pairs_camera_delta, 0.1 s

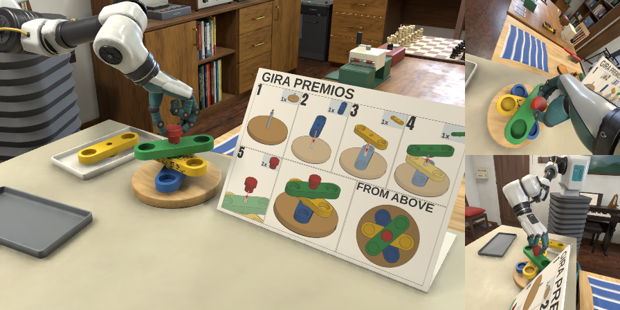R -125 -59 1027, 0 90 44, 87 -22 44, 30, tips 16 24 124, 24 69 125, 7 68 125, -10 42 56, -22 42 51. Base. Camera 544, 0 -90 -44

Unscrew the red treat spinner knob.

position x=+0 y=+1 z=+1 rotation rx=+0.1 ry=+15.2 rz=+7.6 grip=+2 thumb thumb_x=+0 thumb_y=-2 thumb_z=+0 index index_x=+0 index_y=+2 index_z=+0 middle middle_x=+0 middle_y=+2 middle_z=+0 ring ring_x=+0 ring_y=-1 ring_z=+0 little little_x=+0 little_y=+0 little_z=+0 | base forward=+0 left=+0 turn_left=+0.0
